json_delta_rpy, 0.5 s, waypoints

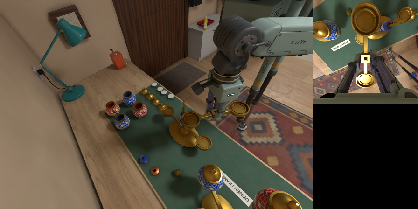R 627 175 263, 0 0 -100, -50 -87 0, 24. Base. Camera 926 312 664, -34 -57 -75, -76 63 -14

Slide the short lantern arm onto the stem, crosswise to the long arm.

{"arm": {"position": {"x": 31.8, "y": -106.8, "z": 31.0}, "rotation": {"roll": 0.1, "pitch": 0.0, "yaw": 25.8}, "grip": 0.13}, "base": {"forward": 0.1, "left": 0.0, "turn_left": 0.0}}
